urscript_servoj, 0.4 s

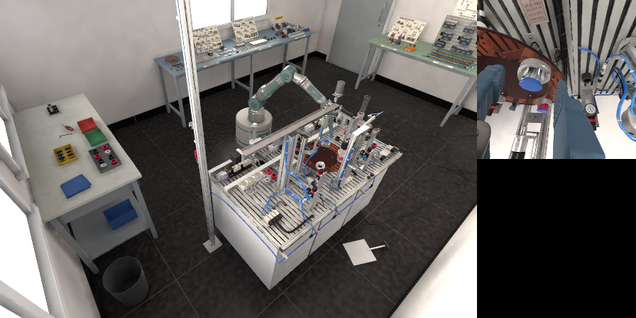R joints -22 33 91 -41 35 79, 714 178 961, 55 -18 -81, 43 90 9, 79. Torso joints 89. Base. Camera 1568 -1379 2240, -58 45 -68, 61 80 0
servoj([-0.3870, 0.5675, 1.5816, -0.7123, 0.6119, 1.3748])
rq_move(32)
set_torso([0.089])
set_base([0.000, 0.000, 0.0000])

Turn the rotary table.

servoj([-0.3544, 0.6203, 1.5508, -0.7224, 0.5732, 1.3646])
set_base([0.000, 0.000, 0.0001])
